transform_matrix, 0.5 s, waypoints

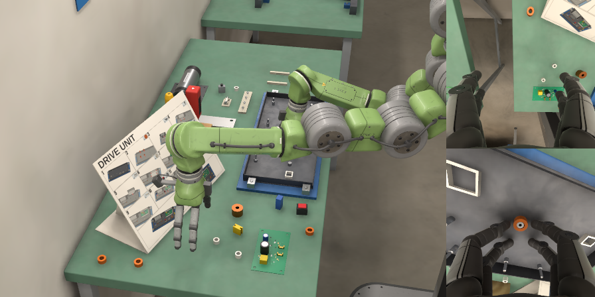R 501 -203 34, 13 5 -99, -34 94 0, 33, tips 19 -24 146, 18 25 146, -18 21 146, -18 -21 146. L 665 398 219, 0 0 -100, 0 -100 0, 126, tips 18 74 147, 18 -74 147, -18 -74 147, -18 74 147. Base. Camera 356 1403 1246, 18 -77 -61, -98 -21 -2
right matrix: -0.931 -0.340 0.132 0.501 -0.337 0.940 0.046 -0.203 -0.140 -0.001 -0.990 0.034; gripper: 0.033; thumb: 0.019 -0.024 0.146; index: 0.018 0.025 0.146; middle: -0.018 0.021 0.146; ring: -0.018 -0.021 0.146
left matrix: 1.000 0.000 -0.002 0.665 0.000 -1.000 -0.001 0.398 -0.002 0.001 -1.000 0.219; gripper: 0.126; thumb: 0.018 0.074 0.147; index: 0.018 -0.074 0.147; middle: -0.018 -0.074 0.147; ring: -0.018 0.074 0.147
base: 0.000 0.000 0.000

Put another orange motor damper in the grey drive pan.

right matrix: -0.933 -0.336 0.132 0.501 -0.333 0.942 0.046 -0.205 -0.140 -0.001 -0.990 0.054; gripper: 0.027; thumb: 0.019 -0.021 0.147; index: 0.018 0.021 0.147; middle: -0.018 0.022 0.146; ring: -0.018 -0.022 0.146
left matrix: 0.998 0.063 0.001 0.661 0.063 -0.998 -0.001 0.389 0.001 0.001 -1.000 0.213; gripper: 0.106; thumb: 0.018 0.061 0.147; index: 0.018 -0.060 0.147; middle: -0.018 -0.060 0.147; ring: -0.018 0.060 0.147
